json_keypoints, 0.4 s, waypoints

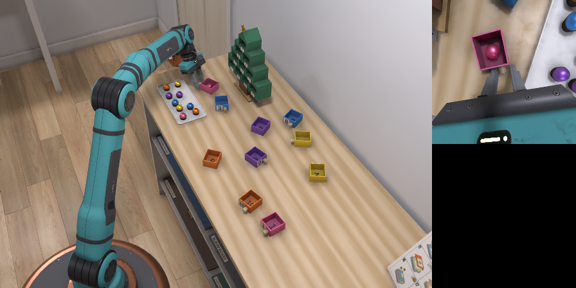R 848 334 19, 6 -35 -93, -99 -17 0, 27. Base. Camera -168 -968 1322, 45 54 -71, 75 -67 -3
{"arm": {"points": [840.5, 376.2, 130.8, 871.0, 337.9, 18.7, 824.7, 329.9, 18.7]}, "base": [0.0, 0.0, 0.000]}

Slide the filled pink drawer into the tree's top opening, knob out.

{"arm": {"points": [840.3, 375.6, 135.3, 857.7, 335.0, 23.3, 838.0, 331.4, 23.3]}}
